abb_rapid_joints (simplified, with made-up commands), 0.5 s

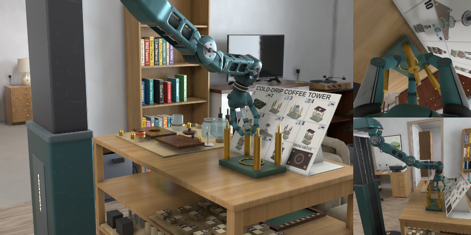R joints -11 49 35 23 -91 75, 607 101 938, 11 -26 -96, 40 -87 28, 30, tips 0 -23 152, 20 12 152, -21 12 152. Torso joints 802. Base. Camera -428 -1109 1273, 51 84 -18, 86 -52 -1
MoveAbsJ [-10.5,49.1,35.3,23.0,-90.6,75.2], v10, fine, tool0;
g_MoveTo 30.5;
Set_thumb [0.0,-23.4,151.6];
Set_index [20.4,11.8,151.8];
Set_middle [-20.6,11.9,152.1];
Set_torso [802.1];
Set_base [0.0,0.0,0.0];

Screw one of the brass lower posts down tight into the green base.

MoveAbsJ [-10.8,50.2,33.2,3.4,-107.1,8.7], v200, fine, tool0;
g_MoveTo 34.7;
Set_thumb [0.0,-25.4,152.1];
Set_index [22.0,13.1,152.8];
Set_middle [-21.9,12.5,152.1];
